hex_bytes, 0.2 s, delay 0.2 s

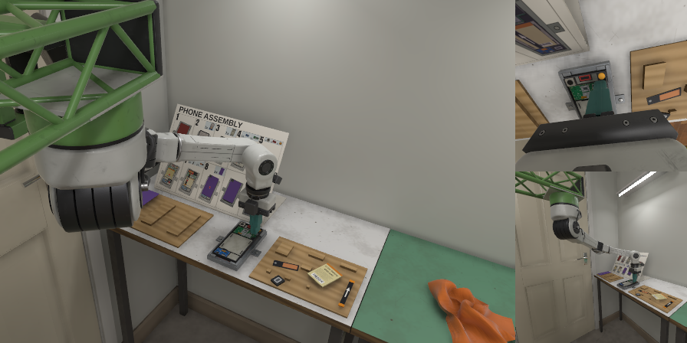R 39 757 982, 0 100 0, 89 0 -46, 0. Base. Camera 1597, 3 50 87, 100 -6 0

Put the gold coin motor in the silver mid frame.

8008008188017F37FBFFF800800800
